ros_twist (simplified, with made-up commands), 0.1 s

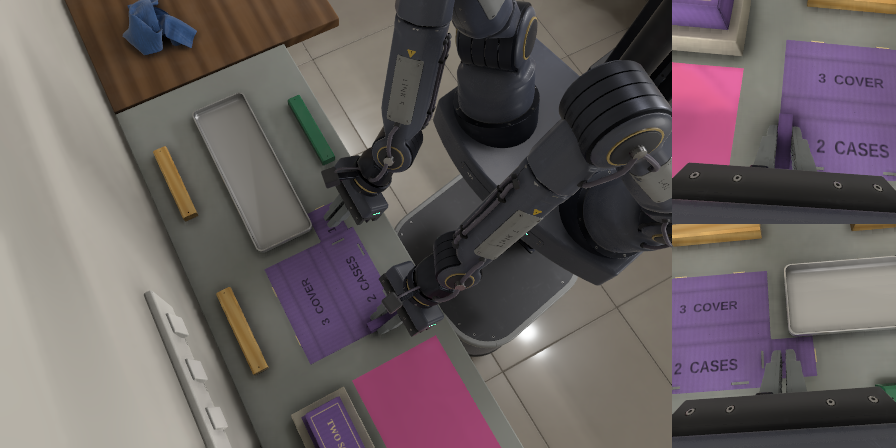R 443 -170 43, 49 -12 -86, -20 -98 2, 5. L 493 31 18, 50 -9 -86, -20 -98 -1, 16. Base. Camera 678 135 1021, -22 -28 -93, -78 62 0

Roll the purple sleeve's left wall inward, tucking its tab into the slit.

right_twist: {linear: {x: -0.046, y: -0.134, z: -0.005}, angular: {x: -0.04, y: 0.01, z: 0.00}}
right_gripper: {position: 0.002}
left_twist: {linear: {x: 0.001, y: 0.001, z: 0.032}, angular: {x: 0.00, y: 0.00, z: 0.00}}
left_gripper: {position: 0.012}
cmd_vel: {linear: {x: 0.000, y: 0.000}, angular: {z: 0.00}}
